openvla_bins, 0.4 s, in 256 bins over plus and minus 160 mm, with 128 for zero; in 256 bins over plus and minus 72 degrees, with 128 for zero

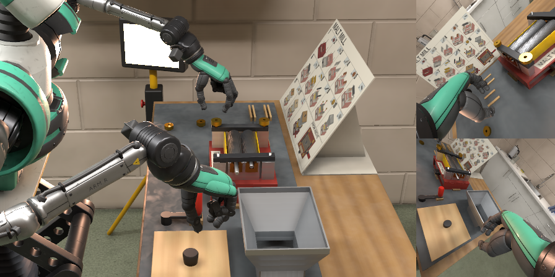R -4 142 1091, -1 87 49, 80 -29 52, 18, tips 15 31 124, 23 63 125, 6 64 125, -10 40 66, -21 39 60. L 17 -86 1671, 0 88 48, -99 -6 11, 40, tips 15 -19 125, 24 -75 126, 6 -75 125, -10 -40 66, -21 -39 60. Base. Camera 858, 0 -87 -49

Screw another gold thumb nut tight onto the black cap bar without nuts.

128 128 128 128 128 128 49 128 128 128 128 128 128 128 128 128 128 128 128 128 128 128 104 130 189 128 117 122 106 128 128 128 128 128 128 128 128 128 128 128 128 128 128 128 128 128 128
